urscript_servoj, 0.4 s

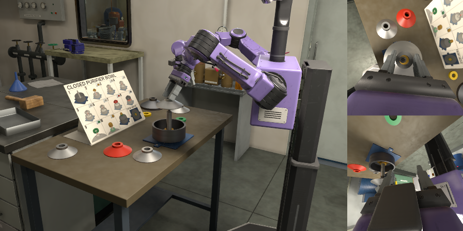R joints 126 44 52 90 120 99 -128, 479 -169 1065, -34 45 -83, -80 -60 0, 62. L joints 127 14 65 102 60 110 90, 502 74 1064, 38 41 -83, 73 -68 0, 46. Torso joints 748. Base. Camera 95 1406 1471, 26 -90 -34, -96 -28 2
servoj([2.2069, 0.7664, 0.9001, 1.5705, 2.0903, 1.7314, -2.2291]) # right
rq_move(86) # right
servoj([2.2166, 0.2471, 1.1316, 1.7755, 1.0412, 1.9144, 1.5701]) # left
rq_move(130) # left
set_torso([0.748])
set_base([0.000, 0.000, 0.0000])

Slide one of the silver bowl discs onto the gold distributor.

servoj([2.1792, 0.2422, 1.1191, 1.7860, 1.0187, 1.8914, 1.6115]) # left
rq_move(187) # left
